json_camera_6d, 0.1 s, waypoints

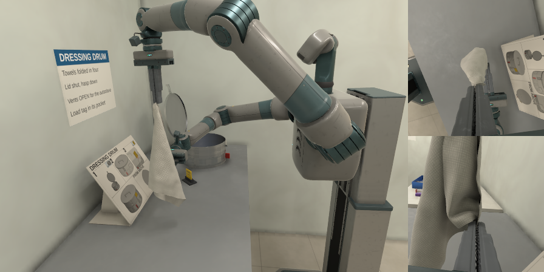R -187 153 1011, -33 46 -82, -94 -6 34, 3. L -164 -128 897, 4 95 31, -95 -6 31, 2. Base. Camera 667, -4 -95 -31
{"right": {"position": [-0.187, 0.153, 1.011], "rotation": [-0.107, -0.884, -0.454, -0.939, -0.061, 0.339], "gripper": 0.003}, "left": {"position": [-0.164, -0.128, 0.897], "rotation": [-0.311, 0.307, -0.899, -0.949, -0.060, 0.308], "gripper": 0.002}, "base": [0.000, 0.000, 0.000]}

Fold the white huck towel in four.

{"right": {"position": [-0.191, 0.138, 1.054], "rotation": [-0.138, -0.782, -0.607, -0.950, -0.068, 0.304], "gripper": 0.006}, "left": {"position": [-0.175, -0.116, 0.893], "rotation": [-0.692, 0.236, -0.682, -0.722, -0.227, 0.654], "gripper": 0.000}, "base": [0.000, 0.000, 0.000]}
